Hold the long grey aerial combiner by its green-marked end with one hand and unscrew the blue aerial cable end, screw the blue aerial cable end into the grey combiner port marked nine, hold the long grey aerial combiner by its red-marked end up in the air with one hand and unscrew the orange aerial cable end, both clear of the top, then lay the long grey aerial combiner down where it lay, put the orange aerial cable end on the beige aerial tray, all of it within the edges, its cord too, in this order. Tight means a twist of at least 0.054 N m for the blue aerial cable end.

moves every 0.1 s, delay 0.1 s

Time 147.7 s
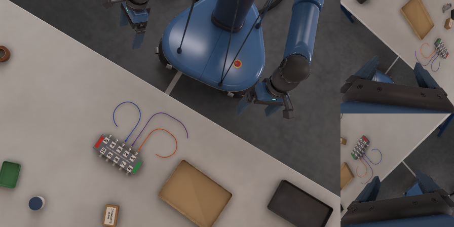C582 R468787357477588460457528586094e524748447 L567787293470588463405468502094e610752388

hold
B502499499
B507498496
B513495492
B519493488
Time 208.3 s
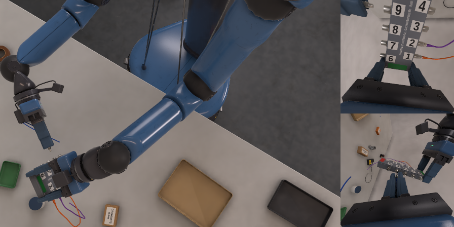C582 R417753263537519409525404490007e447747377 L416732238410533470537520409060e522743306

hold
hold
hold
hold
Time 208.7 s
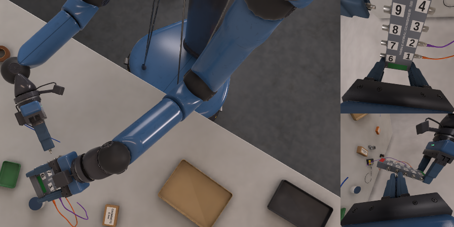C582 R418753262537519409525404490007e447747377 L416732238410533470537519409060e522743306

hold
hold
hold
hold
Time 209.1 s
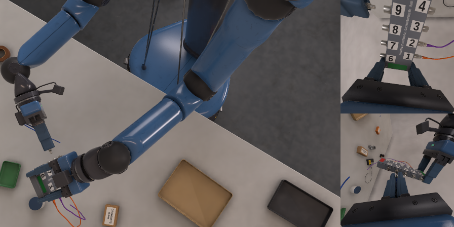C582 R418753262537519409525404490007e447747377 L416732238410533470537519409060e522744306

hold
hold
hold
hold
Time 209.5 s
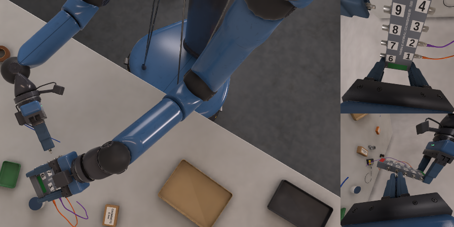C582 R418753263537519409525404490007e447747377 L416732238410533470537519409060e522744306

hold
hold
hold
hold
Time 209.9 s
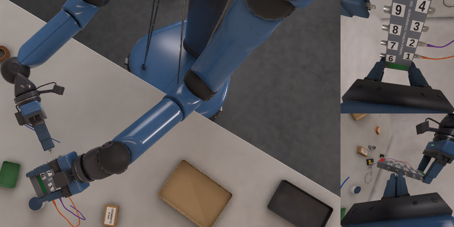C582 R418753262537519409525404490007e447747377 L416732238410533470537519409060e522744306

hold
hold
hold
hold
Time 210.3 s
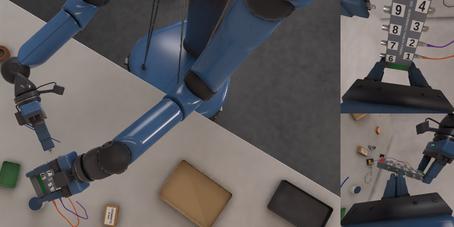C582 R418753263537519409525404490007e447747377 L416732238410533470537519409060e522744306

hold
hold
hold
hold
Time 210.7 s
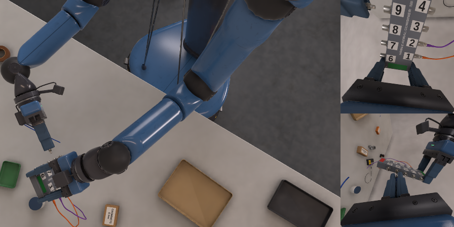C582 R418753263537519409525404490007e447747377 L416732238410533470537519409060e522744306

hold
R501500500
R502500498
R502500496
R503501494
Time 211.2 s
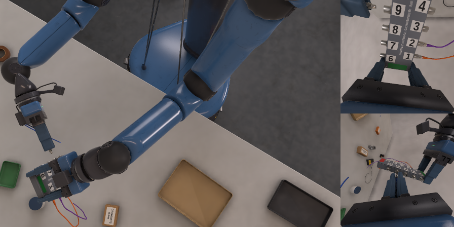C582 R418753262537519409525404490007e447747377 L416732238410533470537519409060e522744306

R504502493
R504501493
R503500495
R501500497
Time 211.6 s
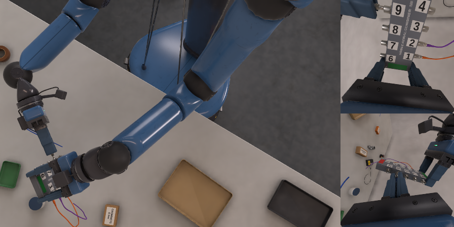C582 R419754259537519409525404490007e447746375 L416732238410533470537519409060e522744306

R501500498
hold
hold
hold
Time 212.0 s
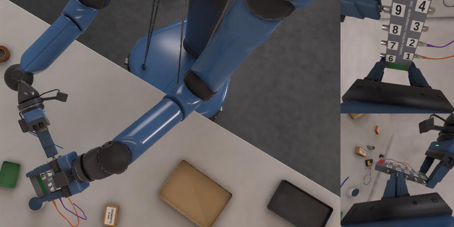C582 R420754258537519409525404490007e446746374 L416732238410533470537519409060e522744306

R500499501492495520500
R500499501483491541500
R500500500481490547500
R501500500481490547500
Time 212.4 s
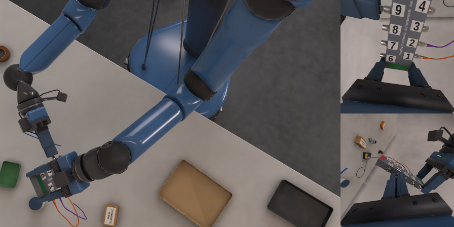C582 R420754258538519409554416505007e446746374 L416732238410533470537519409060e522744306

R501499500481490547500
R500499501480491547500
R500499501480490547500
R500500501481490547500
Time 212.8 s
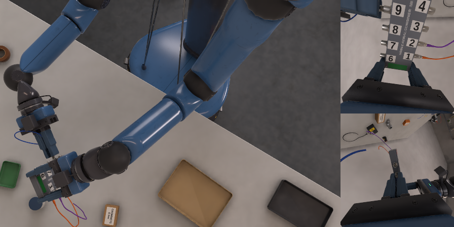C582 R420754258538519409592478533007e446746374 L416732238410533470537519409060e522744306

R500500500481490547500
R501499500480490547500
R501499500480490547500
R501500500482491544500
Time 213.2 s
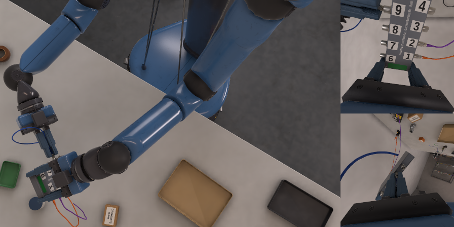C582 R420754258538519409574553542007e446746374 L416732238410533470537519409060e522744306

R501500499489495527500
R502500498497499506500
R502500499508504481500
R501500499516508462500
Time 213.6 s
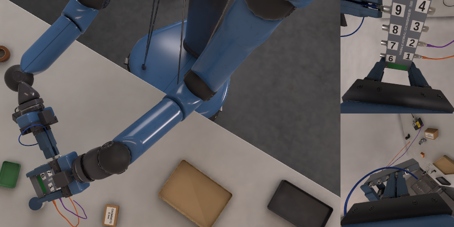C582 R420754257537519409543584535007e446746374 L416732238410533470537518409060e522744306

R501500500519509454500 L500499501501500500500
R501499500520510452500
R501499500520510452500
R501499500519510453500
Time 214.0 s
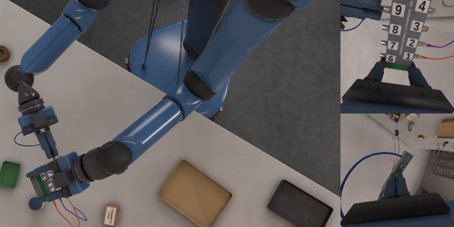C582 R420754257537519409586528542007e446746374 L416732237411533470538518409060e522743306

R501499500519510453500
R500499500519510452500
R500500500519510452500
R500500500520510453500
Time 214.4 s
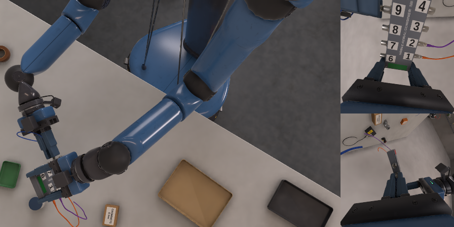C582 R420754257537519409584451524007e446746374 L416732238411533470537518409060e522743306

R501499500520510453500
R501499500519510453500
R501499499519510452500
R500500499519510452500
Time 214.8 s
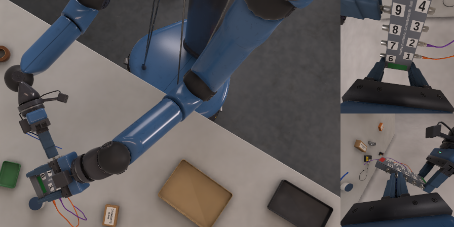C582 R420754257538520409530405492007e446746374 L416732238411533470537518409060e522743306

R500500500519510453500
R500500500520510453500
R501499500520510452500
R501499500519510452500
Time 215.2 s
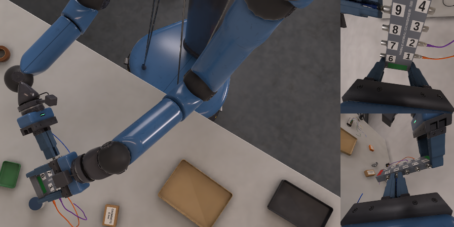C582 R420754257538519410457417464007e446746374 L416732238411533470538518409060e522743306

R501499500519510453500
R500500500520510453500
R500500500520510453500
R501500500520510452500
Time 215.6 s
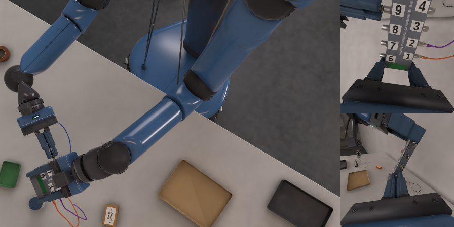C582 R420754257538519409411481459007e446746374 L416732238411533470537518409060e522743306

R501500500520510453500
R501500500519510453500
R501499500519510453500
R501499500518509456510
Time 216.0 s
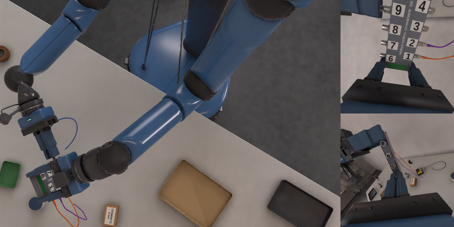C582 R420754257538519409421557479007e446746374 L416732238411533470537518409060e522743306

R500500500511506473507
R500500500504502491500
hold
hold
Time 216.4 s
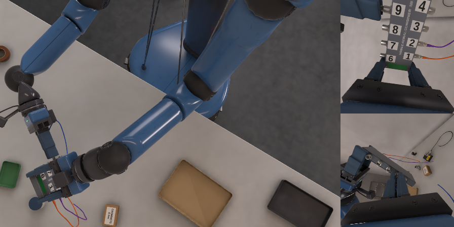C582 R420754257538518409451587497008e446746374 L416732238411533470537518409060e522743306

hold
R501499501499499504500
R501499501491496522500
R500499501482492542500
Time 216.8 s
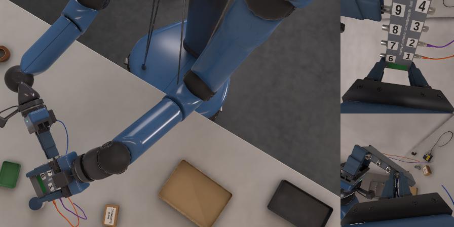C582 R420754257538519409449586497014e446746374 L416732238411533470537519409060e522743306

R500499501479489550500
R500500500479489551500
R500500500479490551500
R501499500479490551500
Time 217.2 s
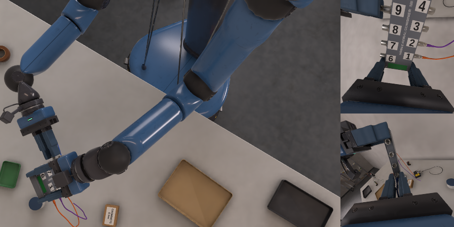C582 R420754257538519409409527468014e446746374 L416732238411533470538519409060e522743306

R501499501479489551500
R500500501479489551500
R500500501479489551500
R500499500479489551500
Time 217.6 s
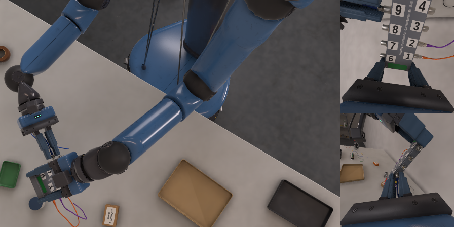C582 R420754257538519409427446458014e446746374 L416732238411533470538519409060e522743306

R500499500479490551500
R501500501479490551500
R501500501479489551500
R500499500479489552500
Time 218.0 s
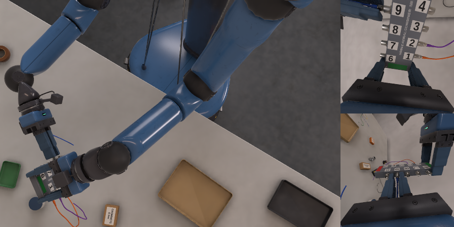C582 R420754257538519409487404474014e446746374 L416732238411533470538519409060e522743306

R500499500479489551500
R501499501479489551500
R500499501479490551500
R500500500479490551500
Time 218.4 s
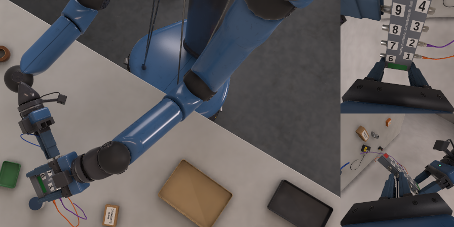C582 R420754257538519410569429514014e446746374 L416732238411533470538519409060e522743306

R501500500479489552500
R501499501479489552500
R500499501479489551500
R500499500479489551500
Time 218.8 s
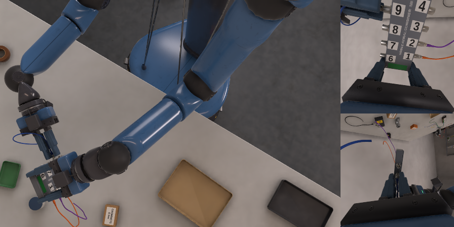C582 R420754257538519409592507539014e446746374 L416732238411533470538519409060e522743306

R500499500479489551500
R501500501480490547486
R500500501487494529500
R500499500496498510500
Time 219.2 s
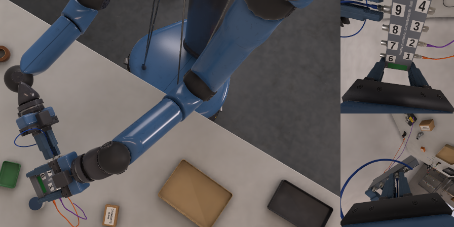C582 R420754257538519409551578538014e446746374 L416732238411533470538519409060e522743306

hold
hold
L500499501
hold
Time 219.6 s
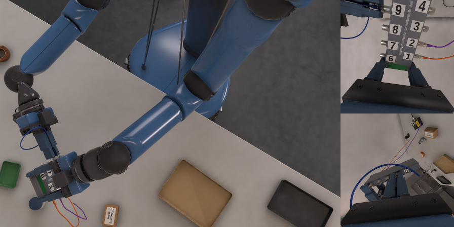C582 R420754257538519409543583536007e446746374 L416732238411533470537519409060e522743306

hold
hold
hold
hold
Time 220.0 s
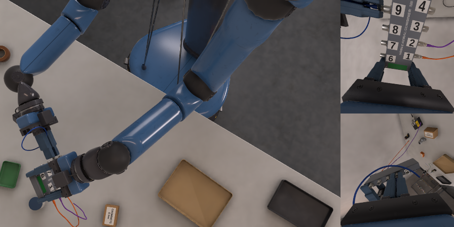C582 R420754257538519409543583536007e446746374 L416732238411533470537519409060e522743306

hold
hold
R501500501509505478500
R501500501518510456500
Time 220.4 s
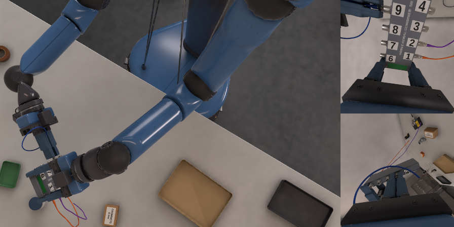C582 R420754257538519409543583536007e446746374 L416732238411533470537519409060e522743306

R501499500520511450500
R501499500521510449500
R501499500521510449500
R500500500521511449500
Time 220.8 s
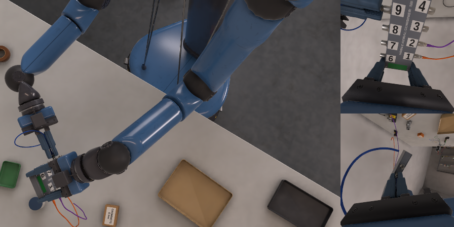C582 R420754257537519409589520541007e446746374 L416732238411533470537519409060e522743306

R500500500521511449500
R501499500521510449500
R501499500521510449500
R500499500521511449500
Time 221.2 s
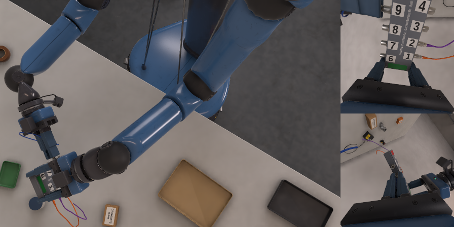C582 R420754257538519409577439519007e446746374 L416732238411533470538519409060e522743306

R500500500521511448500
R500500500521511449500 L501499501
R501499501521511449500
R501499501521511449500
